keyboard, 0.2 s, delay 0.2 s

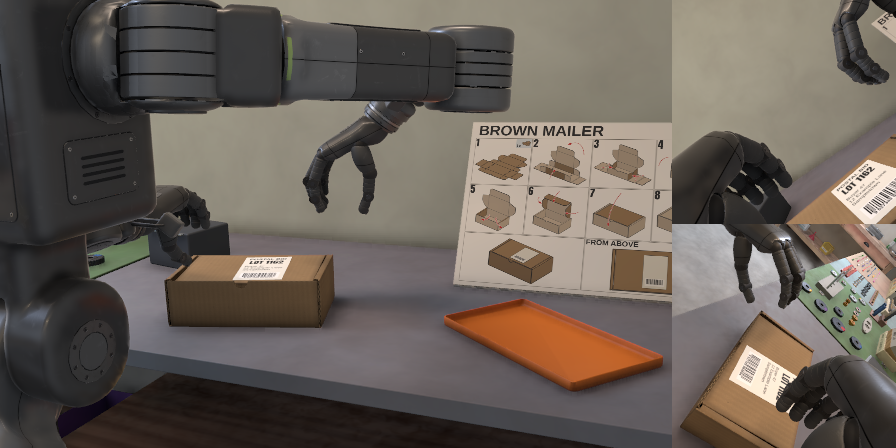R -2 250 1216, -5 100 1, -98 -5 17, 50, tips 15 14 124, 21 79 125, 4 79 125, -13 79 122, -27 81 109. L -225 285 1171, 26 74 62, -29 67 -68, 50, tips 15 -14 124, 21 -79 126, 4 -79 125, -13 -79 122, -27 -82 110. Base. Camera 427, -1 22 97, 100 4 0

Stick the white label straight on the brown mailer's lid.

esc
